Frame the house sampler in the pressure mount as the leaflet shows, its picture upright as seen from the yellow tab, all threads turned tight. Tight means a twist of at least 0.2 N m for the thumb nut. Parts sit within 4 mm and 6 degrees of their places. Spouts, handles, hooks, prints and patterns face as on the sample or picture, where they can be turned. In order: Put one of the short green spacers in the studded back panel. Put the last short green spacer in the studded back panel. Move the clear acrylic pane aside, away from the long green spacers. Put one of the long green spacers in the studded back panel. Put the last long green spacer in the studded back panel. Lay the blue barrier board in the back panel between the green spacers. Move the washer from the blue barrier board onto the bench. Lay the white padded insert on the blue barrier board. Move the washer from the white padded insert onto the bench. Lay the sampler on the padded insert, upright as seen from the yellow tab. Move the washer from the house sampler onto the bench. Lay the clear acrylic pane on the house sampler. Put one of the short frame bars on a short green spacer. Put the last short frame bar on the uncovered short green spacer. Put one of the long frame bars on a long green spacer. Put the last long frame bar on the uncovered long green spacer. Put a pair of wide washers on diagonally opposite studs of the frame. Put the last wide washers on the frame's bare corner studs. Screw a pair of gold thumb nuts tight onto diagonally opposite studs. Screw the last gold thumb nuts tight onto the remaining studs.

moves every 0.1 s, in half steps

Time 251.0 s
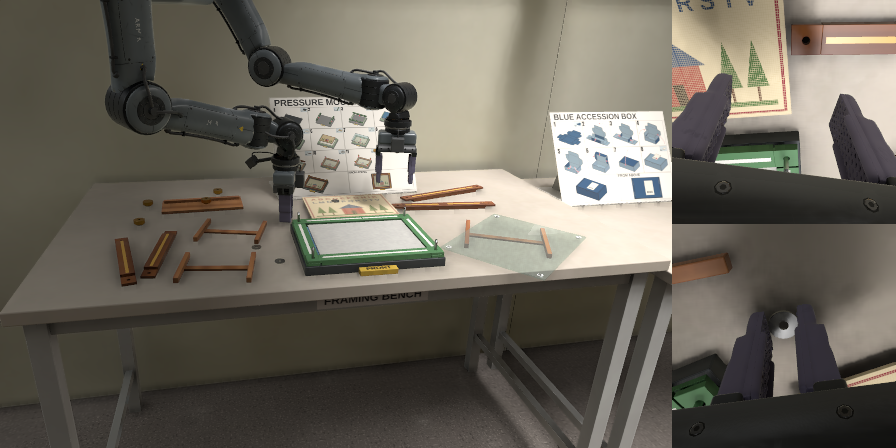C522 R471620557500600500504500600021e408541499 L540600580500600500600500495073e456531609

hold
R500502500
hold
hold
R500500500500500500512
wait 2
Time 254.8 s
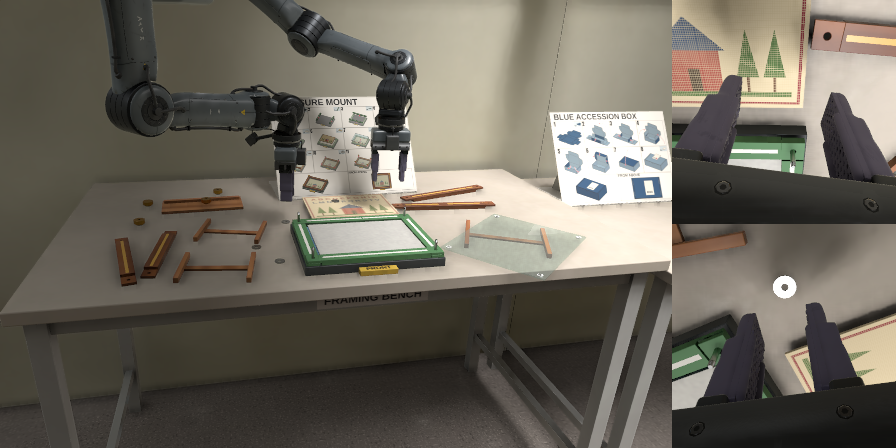C522 R472605557500600500502500600033e410541493 L535598578500600500600500505060e482510626

Le526468507
Le525466505
R509492494500492500527 L496496499500498500500e520470507
R537468481500470500500 L480490491500488500500e508484513
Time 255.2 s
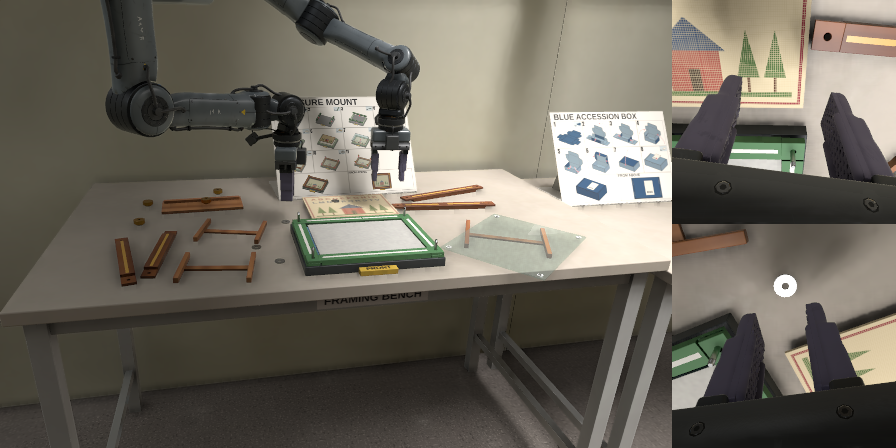C522 R472604557500600500499500600033e411541492 L535598578500600500600500506060e487503628

R563450466500448500500 L464484482500478500500e497500517
R578458457500436500500 L460480479500474500500
R581474457500432500500 L458482481500474500500
R582482459500430500500 L458482481500474500500e496504513
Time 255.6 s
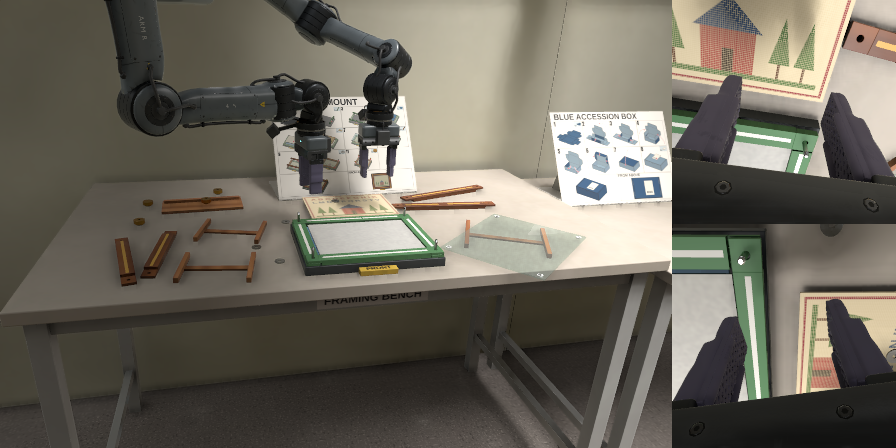C522 R488596548500600500455500589060e415541495 L526594574501600500597499524060e485504631

R581480457500430500500 L458480481498474502500e504494509
R583480456500430500500 L460480481498474502500e501494508
R583480456500430500500 L460482479500474500500e497502505
R581480457498430498500 L459482477500474498500
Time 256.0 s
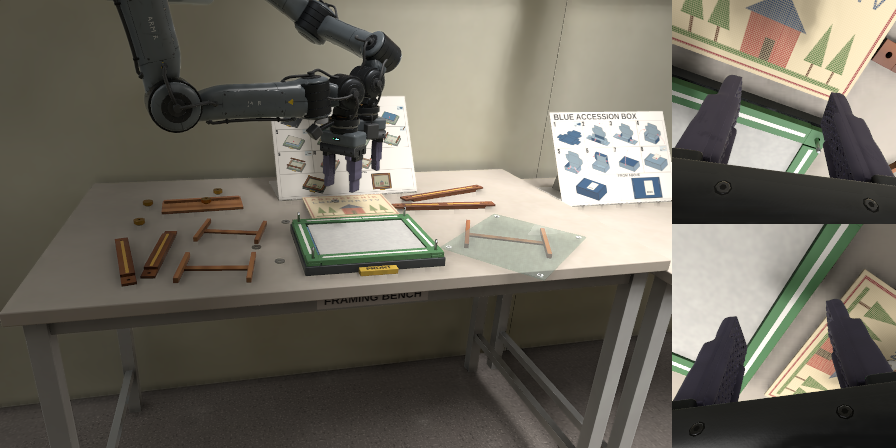C522 R507592539499600501415499553060e425540501 L517590570501600500590500543060e485504633

R581480457500430498500 L459480475498472498500
R583480456500430500500 L459480477498472500500
R583480456500430500500 L460482479500474500500e505494495
R581480457500430498500 L460482479500474500500e517478495
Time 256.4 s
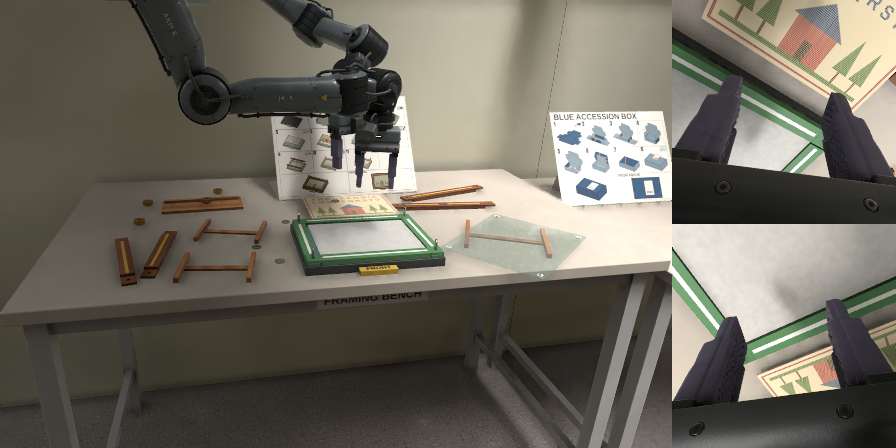C522 R525587529499600500400499501060e440535504 L508585565502600499579499561060e484505633

R581480455500430498500 L458482481500474502500e519474494
R581480455500432500500 L458484483500476502500e519476490
R583480456500432500500 L463484485500478502500e516476489
R581480457500432498500 L467486488501480504500e516476489
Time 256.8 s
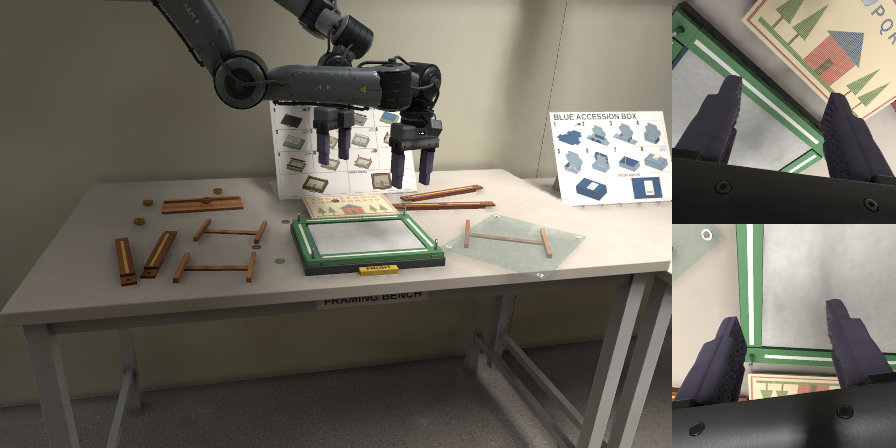C522 R544583519499600500414500449060e459526501 L499581561502600499566499575060e488500631

R574482460500436498500 L474490491500484502500e515478491
R557486469500452500500 L480494493500490502500e511484494
R537490481500470500500 L487496496500494502500e507488495
R517496491500484500500 L494498499
